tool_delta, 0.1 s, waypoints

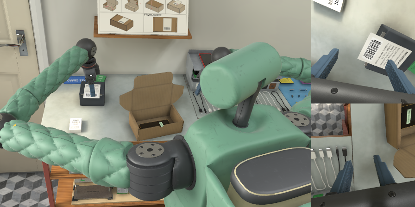R 292 910 1288, -24 97 6, -91 -21 -36, 40. L -223 926 1290, 7 100 4, -28 -2 96, 91. Base. Camera 1062, 5 61 79, 100 -8 0

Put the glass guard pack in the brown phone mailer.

R500500500 L525573512501498511500 B500500500
